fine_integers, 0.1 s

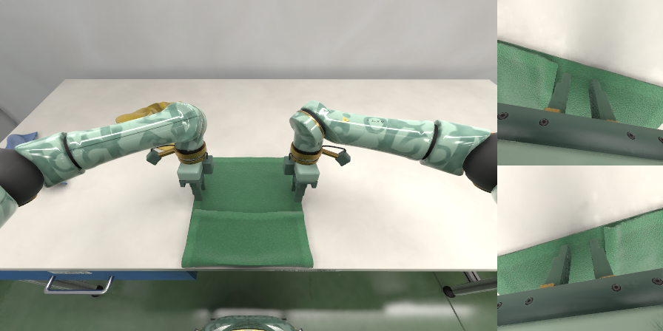R 448 -131 834, -21 0 -98, -98 -1 21, 28. L 452 132 834, -20 0 -98, 98 -1 -20, 28. Base. Head 0 52. Camera 158 0 1324, 62 0 -79, 0 -100 0
44808,-13065,83358,21147,-21023,-2304,2843,45180,13179,83387,-21235,-21042,2162,2825,0,0,0,-7,9076

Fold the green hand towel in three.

47214,-13167,84014,21336,-21210,-1955,3443,47487,13177,84043,-21424,-21229,1810,3425,0,-22,2,-27,9076
